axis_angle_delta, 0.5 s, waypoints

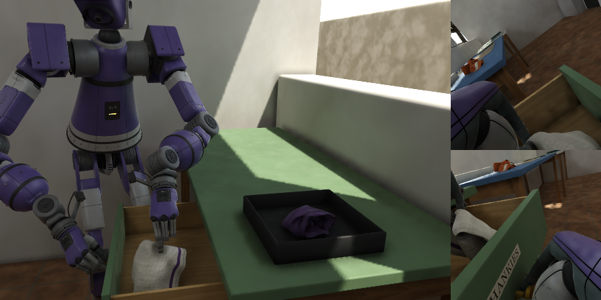R 482 -128 691, 21 70 -68, 96 -29 0, 2, tips 16 35 123, 16 59 124, 7 44 63, -10 43 56. L 600 -25 777, 20 -6 -98, -93 30 -21, 0, tips 15 -40 122, 16 -55 123, 6 -45 63, -10 -43 56. Base. Camera 1322 -262 1230, -84 48 -27, 49 87 1

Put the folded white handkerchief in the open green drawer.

right position: -0.1 -0.5 -0.1; rotation: -0.06 0.20 -0.98 0.5; gripper: 0.0; thumb: 0.5 3.5 -1.8; index: 0.7 -3.1 -1.7; middle: 0.0 0.0 0.0; ring: 0.0 0.0 0.0
left position: -6.8 2.1 -5.0; rotation: -0.35 -0.94 0.00 3.5; gripper: 0.1; thumb: 0.2 -0.9 -0.3; index: 0.2 1.0 -0.4; middle: 0.0 0.0 0.0; ring: 0.0 0.0 0.0
base: 0.0 0.0 0.0
